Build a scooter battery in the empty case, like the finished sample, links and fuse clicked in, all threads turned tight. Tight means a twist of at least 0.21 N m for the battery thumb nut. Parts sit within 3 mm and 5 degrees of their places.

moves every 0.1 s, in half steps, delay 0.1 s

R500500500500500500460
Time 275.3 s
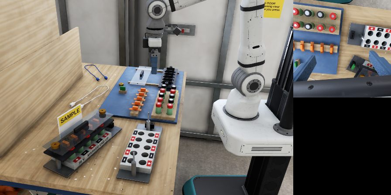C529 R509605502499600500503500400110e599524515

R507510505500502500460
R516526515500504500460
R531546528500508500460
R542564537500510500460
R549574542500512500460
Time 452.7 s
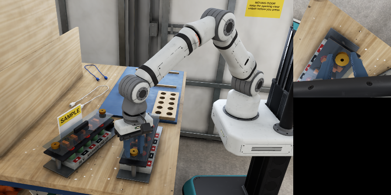C529 R493646416499600499418499443035e560553471

R499500501500388500500
R500500500500388500500
R500498500500390500500
R500498500501390499500
R500500500501390499500
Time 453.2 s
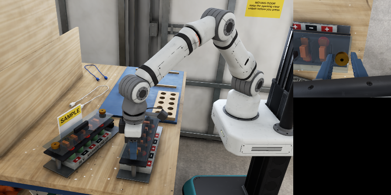C529 R493646416499600499507499400035e560553471

R500500500500390500500
R500500500500390500500
R501498501500388500500
R500500500500388500500
R500498500500390500500
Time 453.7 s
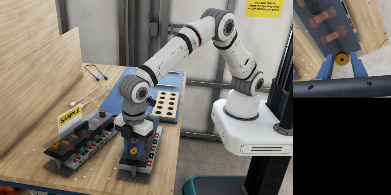C529 R493646416499600499589500455035e560553471

R500500500500390500500
R500500500500390500500
R500500500500390500500
R500498500500388500500
R500498500500388500500
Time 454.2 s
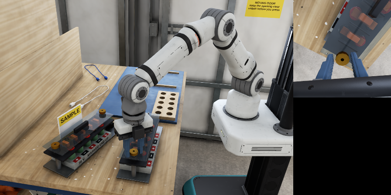C529 R493646416499600499585501553035e560553471

R500498500500390500500
R500500500500390500500
R500500500500390500500
R500500500500390500500
R500498500500396500500
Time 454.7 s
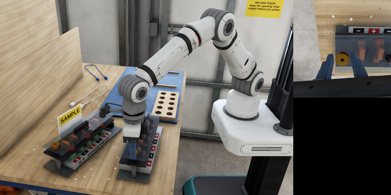C529 R493646416499600500499500600035e560553471

R500500500500434500500
hold
hold
R501498501500500500465
hold
hold
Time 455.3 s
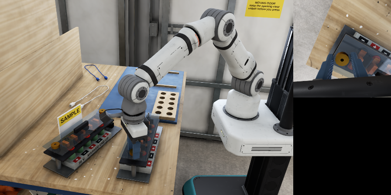C529 R493646416499600500460500592035e560553471

hold
R500500500
hold
R500500500500508500500
R500500500500546500500
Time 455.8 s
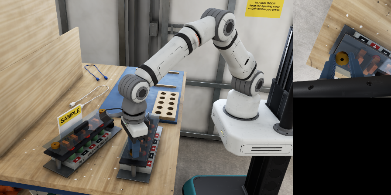C529 R493646416499600500460500592025e560553471

R500500500500586500500
R500500500500606500500
R500500500500610500500
R500500500500612500500
R500500500500612500500
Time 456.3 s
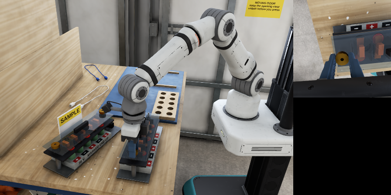C529 R493646416500600500532500595025e560553471

R500500500500610500500
R500500500500610500500
R500500500501610501500
R500500500501612501500
R500500500500612500500
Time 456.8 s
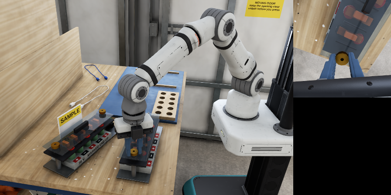C529 R493646416500600500598500521025e560553471

R500500500500610500500
R500500500500610500500
R500500500500610500500
R500500500500612500500
R500500500500612500500
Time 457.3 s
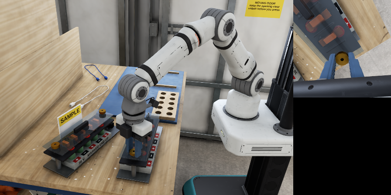C529 R493646416500600499569500427025e560553471

R500500500500610500500
R500500500500610500500
R500500500500612500500
R500500500500612500500
R500500500500610500500
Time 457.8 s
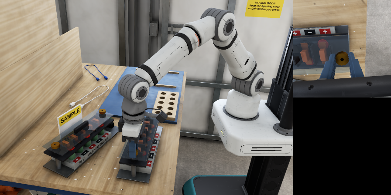C529 R493646416500600499473499404025e560553472

R500500500500610500500
R500500500500610500500
R500500500500610500500
R500500500500612500500
R500500500500612500500
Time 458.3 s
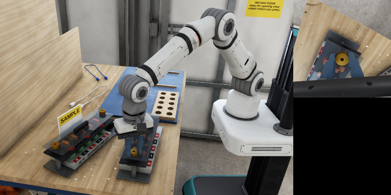C529 R493646416499600499404499473025e560553472

R500500500500610500500
R500500500500602500500
R500500500500566500500
hold
R500500500500504500500
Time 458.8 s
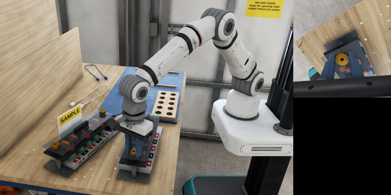C529 R493646416499600499419500558025e560553472

hold
R500500500500500500510
hold
hold
hold
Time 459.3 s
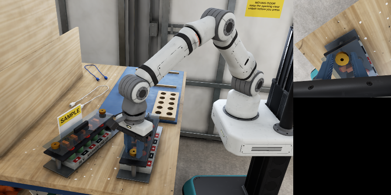C529 R493646416499600499420500560035e560553471

R500500500500492500500
R500500500500454500500
R500500500500414500500
R500500500500394500500
R500500500500390500500
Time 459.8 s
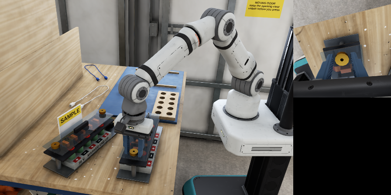C529 R493646416499600499402499521035e560553471

R500498500500388500500
R500498500500388500500
R500500500500390500500
R500500500500390500500
R501500501500390500500
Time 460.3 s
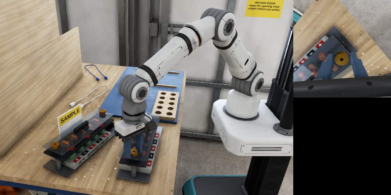C529 R493646416499600499432499427035e560553471

R501498501500390500500
R500500500500390500500
R500500500500388500500
R500500500500388500500
R500498500500390500500
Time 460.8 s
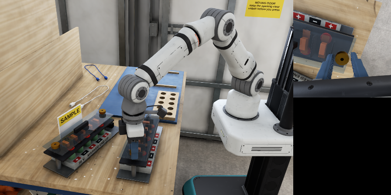C529 R493646416500600499527499404035e560553472

R500500500501390501500
R500500500501390501500
R501500499500390500500
R500500500500388500500
R501500501500388500500
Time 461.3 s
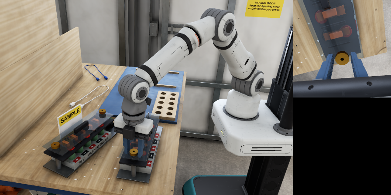C529 R493646416499600499596500473035e560553471

R501498501500390500500
R500498500500390500500
R500500500500390500500
R500500500500390500500
R500500500500390500500
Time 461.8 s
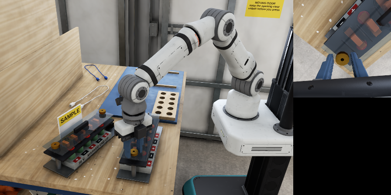C529 R493646416500600499573501569035e560553471

R500500500500388500500
R500500500500388500500
R500498500500390500500
R500498500500398500500
R500500500500434500500
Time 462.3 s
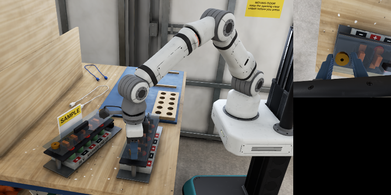C529 R493646416500600500479500598035e560553471

hold
hold
R500500500499500501465
hold
hold
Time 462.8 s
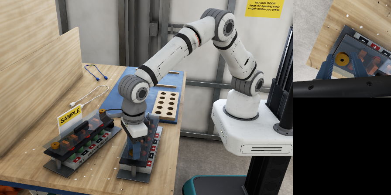C529 R493646416499600499460500592033e560553471

hold
hold
hold
R500498500500508500500
R500498500500546500500
R500498500500588500500
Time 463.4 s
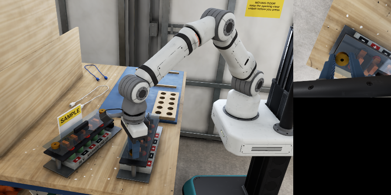C529 R493646416499600499462500593027e560553471

R500498500500606500500
R501498499500610500500
R501498499500612500500
R501498499500610500500
R501498499500610500500
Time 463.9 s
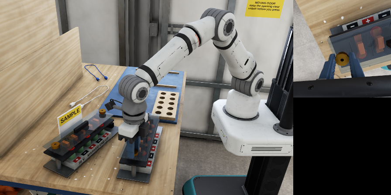C529 R493646416499600500551501586027e560553471

R501498499500612500500
R501498499500612500500
R500498497500610500500
R500498497500610500500
R500498497500610500500
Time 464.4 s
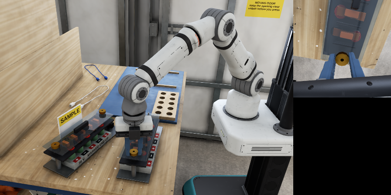C529 R493646416499600500600501501027e560553471

R500498497499610501500
R499500499499612501500
R499498499499612501500
R499498499500610500500
R499498499500610500500
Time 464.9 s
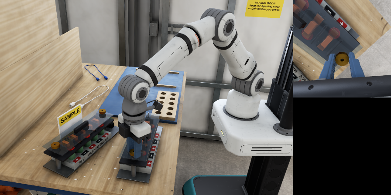C529 R493646416500600500552500415027e560553471

R499498499499612501500
R499498499499612501500
R497500500500610500500
R497498500500610500500
R497498500501612501500
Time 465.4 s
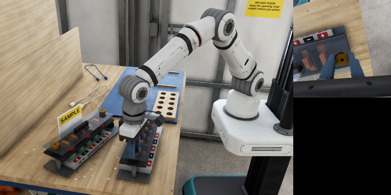C529 R493646416500600499454499411027e560553471

R499498501501612501500
R499498501500610500500
R499498501500610500500
R499500501500610500500
R499498501501612501500
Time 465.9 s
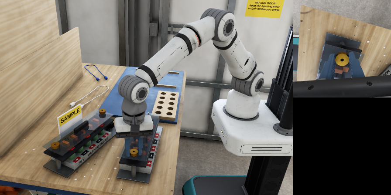C529 R493647416500600499400500494026e560553471

R500498500501604501500
R500498500500564500500
R500498500500524500500
hold
hold
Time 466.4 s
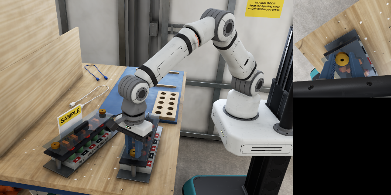C529 R493647416500600500420500560026e560553471

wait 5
R501496501500500500510
R501496501500500500508
hold
hold
hold
hold
R500500500500476500500
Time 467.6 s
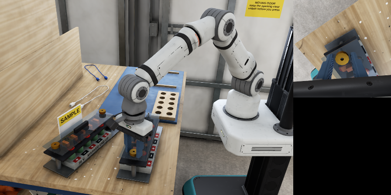C529 R493646416500600500420500560034e560553471

R500500500500432500500
R500500500500400500500
R500500500500390500500
R500500500500390500500
R500500500500390500500
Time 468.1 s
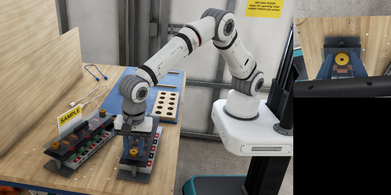C529 R493646416499600500400499501034e560553471

R500500500500388500500
R500500500500388500500
R500500500499390499500
R501498501499390499500
R501498501500390500500
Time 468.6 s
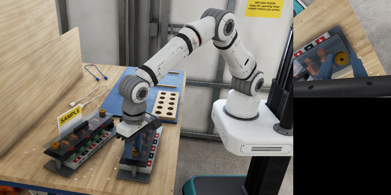C529 R493646416499600499448499415034e560553471

R501500499501390501500
R501500499500388500500
R500500500500388500500
R499498501500390500500
R500500500500390500500
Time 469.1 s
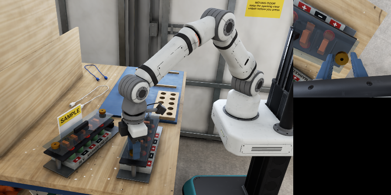C529 R493646416499600499547499411034e560553471

R500500500500390500500
R500500500500390500500
R500498500500390500500
R500500500500388500500
R500500500500388500500
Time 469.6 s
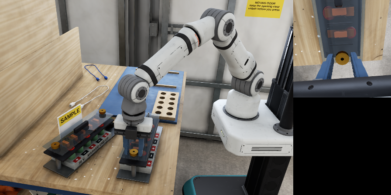C529 R493646416500600499600500494034e560553471

R501500501501390501500
R500500500501390501500
R500498500500390500500
R500500500500390500500
R500500500500390500500
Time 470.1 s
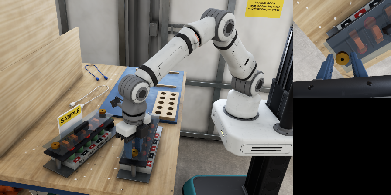C529 R493646416499600500557500582034e560553471

R501498499500388500500
R500498500500388500500
R501500501500414500500
R501500501500458500500
R500500500
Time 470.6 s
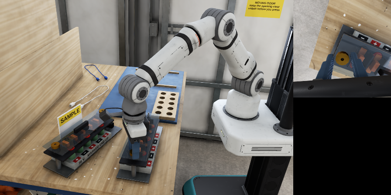C529 R493646416499600500465500594034e560553471

hold
R500500500500500500465
hold
hold
hold
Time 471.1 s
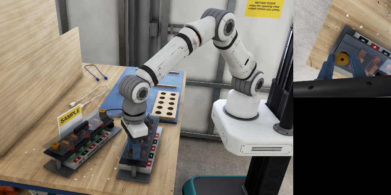C529 R493646416499600500460500592028e560553471

hold
hold
R500500500500526500500
R500500500500570500500
R500500500500600500500
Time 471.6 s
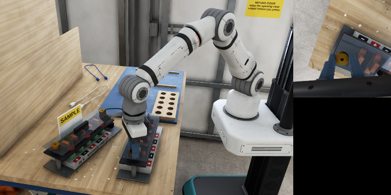C529 R493646416499600500473500596026e560553471

R500500500500608500500
R500500500500610500500
R500500500500612500500
R500500500500612500500
R500500500500610500500
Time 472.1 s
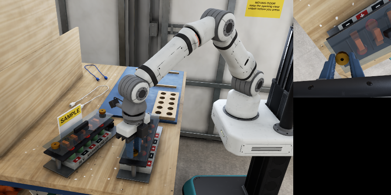C529 R493646416500600500568500574026e560553471

R500500500500610500500
R500500500500610500500
R500500500500610500500
R500500500500612500500
R500500500500612500500
